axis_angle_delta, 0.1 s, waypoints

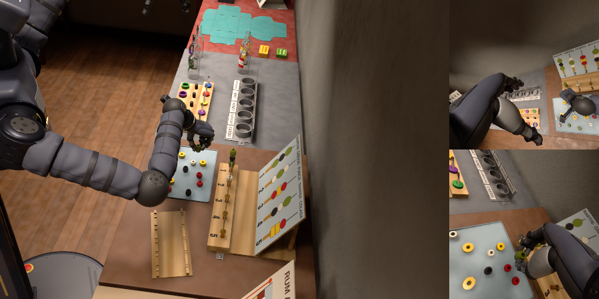R 593 -14 989, 0 0 -100, 98 22 0, 12, tips 15 31 124, 23 60 125, 6 57 124, -9 41 58, -21 39 53. L 491 54 1453, 0 0 -100, -100 0 0, 96, tips 15 12 123, 21 -106 124, 4 -106 125, -13 -107 122, -28 -104 102. Base. Camera 195 -1145 1977, 31 71 -64, 94 -33 9

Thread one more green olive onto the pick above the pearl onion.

right position: 4.7 -6.7 4.2; rotation: -0.15 0.47 -0.87 0.5; gripper: 0.0; thumb: 0.2 1.4 -0.4; index: -0.1 -0.9 -0.3; middle: -0.1 -0.5 -0.3; ring: 0.0 0.0 -0.1; little: 0.0 0.1 -0.1
left position: 0.0 0.1 0.0
base: 0.0 0.0 0.0
